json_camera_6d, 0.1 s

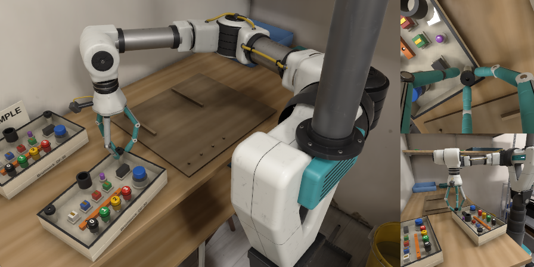R -225 47 946, 0 77 64, 9 -64 77, 29, tips 0 -21 199, 18 10 200, -18 10 200. Base. Camera 711, 0 -77 -64
{"arm": {"position": [-0.225, 0.047, 0.946], "rotation": [-0.996, -0.059, 0.065, 0.088, -0.636, 0.767], "gripper": 0.029, "thumb": [0.000, -0.021, 0.199], "index": [0.018, 0.010, 0.200], "middle": [-0.018, 0.010, 0.200]}, "base": [0.000, 0.000, 0.000]}

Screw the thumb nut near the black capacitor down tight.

{"arm": {"position": [-0.225, 0.047, 0.946], "rotation": [-0.844, 0.340, -0.415, -0.536, -0.540, 0.649], "gripper": 0.029, "thumb": [0.000, -0.020, 0.200], "index": [0.017, 0.011, 0.200], "middle": [-0.018, 0.010, 0.200]}, "base": [0.000, 0.000, 0.000]}
